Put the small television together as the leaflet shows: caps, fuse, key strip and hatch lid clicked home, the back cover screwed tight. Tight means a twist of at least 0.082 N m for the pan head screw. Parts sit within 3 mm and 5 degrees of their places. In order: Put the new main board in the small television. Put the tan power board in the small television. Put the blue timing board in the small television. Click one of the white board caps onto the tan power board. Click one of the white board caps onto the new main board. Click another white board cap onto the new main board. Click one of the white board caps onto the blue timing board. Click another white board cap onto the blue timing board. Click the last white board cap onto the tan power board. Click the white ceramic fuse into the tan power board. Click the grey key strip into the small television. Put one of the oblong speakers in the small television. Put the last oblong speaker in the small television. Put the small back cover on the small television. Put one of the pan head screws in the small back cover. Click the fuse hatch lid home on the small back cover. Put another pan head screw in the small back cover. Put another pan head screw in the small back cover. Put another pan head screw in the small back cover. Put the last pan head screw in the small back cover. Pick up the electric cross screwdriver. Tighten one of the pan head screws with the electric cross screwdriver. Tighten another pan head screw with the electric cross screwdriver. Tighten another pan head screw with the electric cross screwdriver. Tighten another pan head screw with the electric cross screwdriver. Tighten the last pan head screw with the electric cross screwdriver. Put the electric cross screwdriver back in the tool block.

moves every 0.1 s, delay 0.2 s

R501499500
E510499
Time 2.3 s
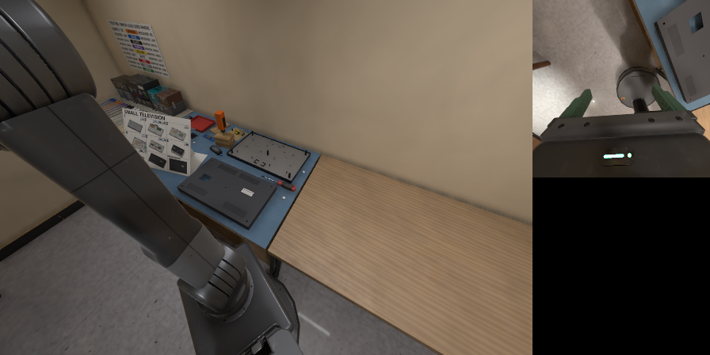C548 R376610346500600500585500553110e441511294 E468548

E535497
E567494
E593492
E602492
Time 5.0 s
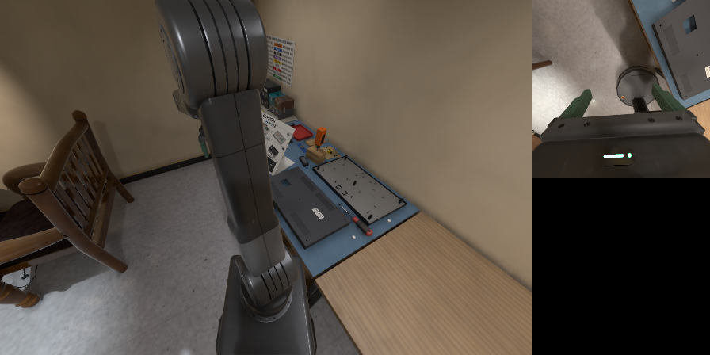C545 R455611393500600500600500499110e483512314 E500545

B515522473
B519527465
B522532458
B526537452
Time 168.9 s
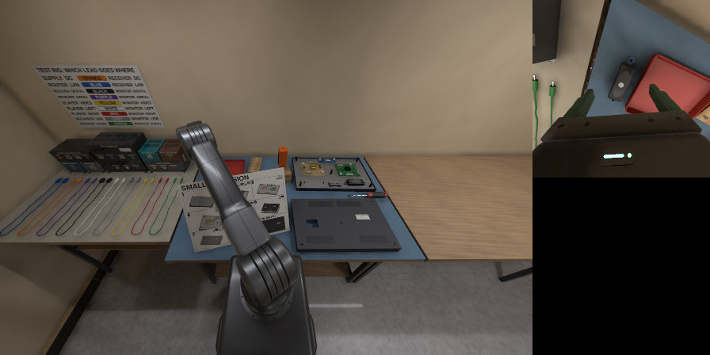C545 R413675456500600500582500557103e444582375 E500545

R501498498500467500500
R501497498500466500500
R501497499500466500500
R501497499500468500500
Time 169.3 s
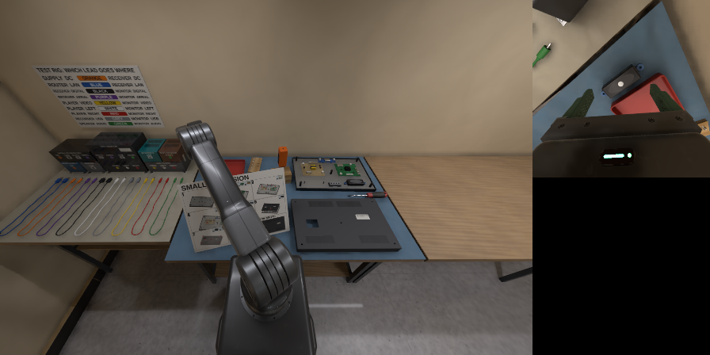C545 R413675456500600500549500587103e444581375 E500545

R501498499500474501500
R501498499500481501500
R501498499500489500500
hold
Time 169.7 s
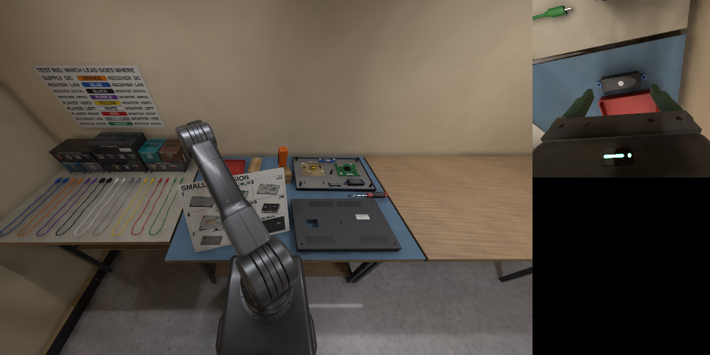C545 R413674456500600500507500600103e444581375 E500545

hold
hold
R501502499
R501507499500501500500
R501514499
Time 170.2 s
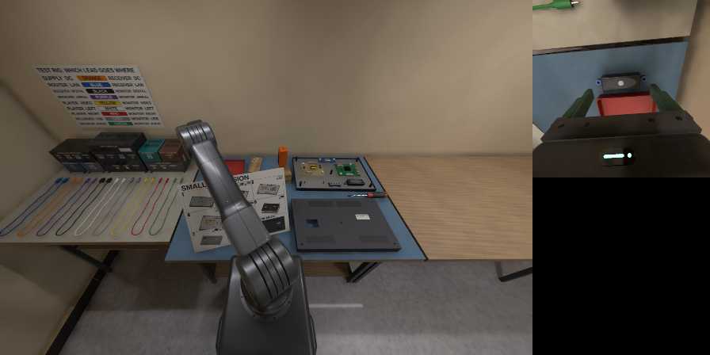C545 R413674456500600500500500600103e444581375 E500545

R501519499
R501518499
R501514499
R501510498
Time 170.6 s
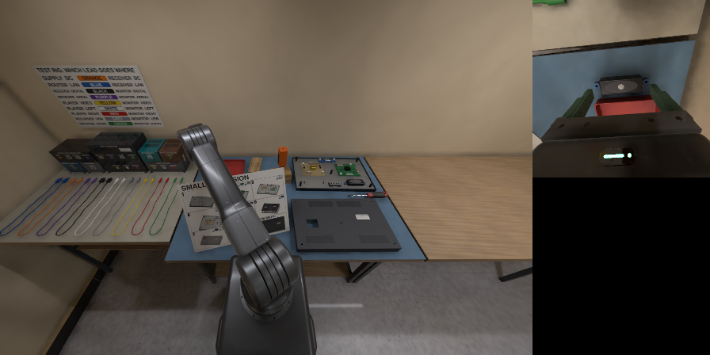C545 R413680456500600500501500600103e443584376 E500545

R501505499
hold
R501499499
R501499499500500500460
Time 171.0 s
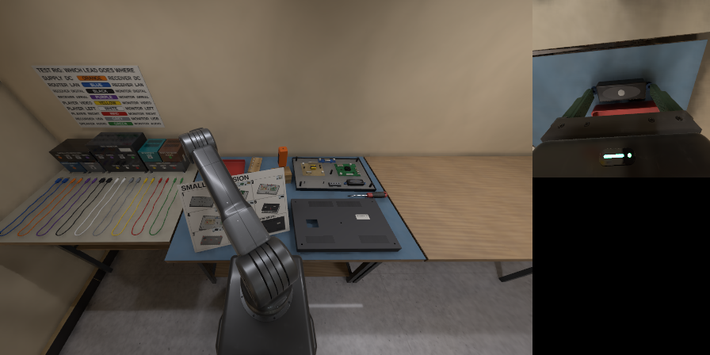C545 R413685455500600500501500600103e443587377 E500545

R501499499500500500460
R501499499501500500460
hold
R500498499500500500460
R501498499500500500490
